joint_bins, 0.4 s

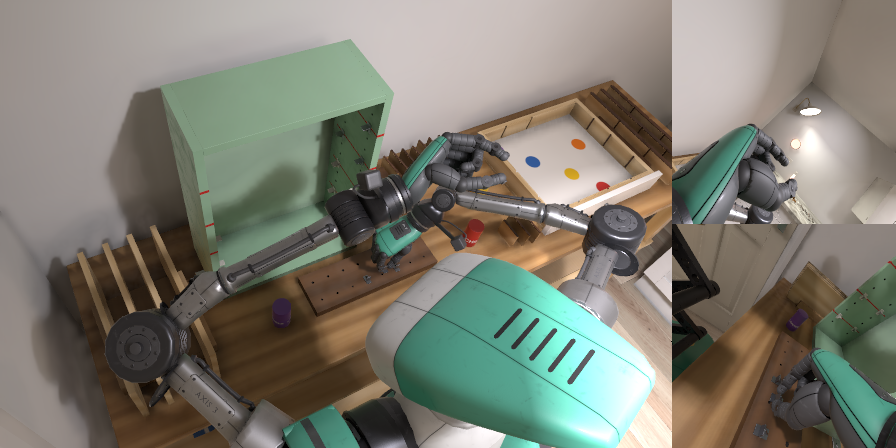R joints 102 70 -104 114 119 -52 -57, 431 -167 63, -1 6 -100, 5 100 5, 2, tips 15 34 125, 16 58 126, 6 44 69, -10 41 61, -21 40 56. L joints 113 33 -68 120 103 -3 91, 282 -159 574, -63 -77 11, -76 58 -30, 9, tips 15 -30 124, 15 -65 125, 7 -43 74, -10 -40 66, -22 -39 59. Torso joints 192. Base. Camera -32 327 1126, 47 -34 -81, -46 -88 10

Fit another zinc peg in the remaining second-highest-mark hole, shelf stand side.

149 128 131 136 143 129 172 0 128 128 128 128 128 128 128 128 128 128 128 128 128 128 128 127 128 128 128 128 128 128 25 128 128 128 128 128 128 128 128 128 128 128 128 128 128 128 128 128 128 128
